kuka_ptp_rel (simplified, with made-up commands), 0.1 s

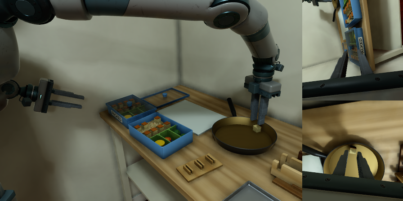R joints 34 84 -74 54 -68 55 31, 328 -860 60, 0 0 -100, -93 -37 0, 28. L joints -7 9 -42 131 21 -59 74, 375 -139 158, 42 -79 -44, -25 37 -89, 30. Torso joints 866. Base. Camera -441 -532 512, 91 10 -41, 7 -99 -9

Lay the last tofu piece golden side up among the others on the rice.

R: PTP_REL {A1 -0.36, A2 -0.25, A3 -0.08, A4 -0.23, A5 0.38, A6 -0.58, A7 -0.75}
